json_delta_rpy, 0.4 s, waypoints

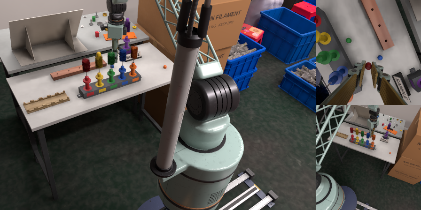R 876 -105 870, 2 0 -100, 83 -55 2, 20. Base. Camera -435 635 1858, 56 -49 -67, -57 -81 11

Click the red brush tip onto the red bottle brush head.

{"arm": {"position": {"x": -31.2, "y": 97.4, "z": 115.9}, "rotation": {"roll": 0.4, "pitch": 0.1, "yaw": -9.4}, "grip": 0.00}, "base": {"forward": 0.1, "left": 0.0, "turn_left": 0.0}}
